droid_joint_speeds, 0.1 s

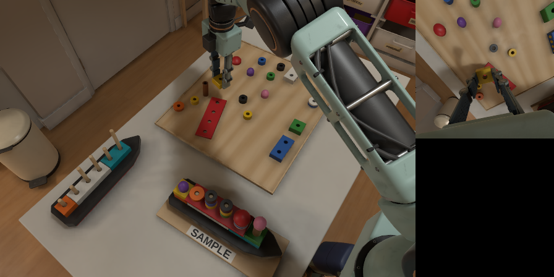R joints 16 63 -25 61 25 61 65, 599 -303 113, 0 0 -100, -96 27 0, 37. Torso joints 387. Base. Camera 218 230 767, 35 -42 -83, -79 -61 -2

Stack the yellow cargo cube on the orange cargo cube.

[-0.41, -0.30, 0.02, 0.42, -0.06, -0.15, 0.14, 0.82, 0.000, 0.000, 0.000, 0.00]
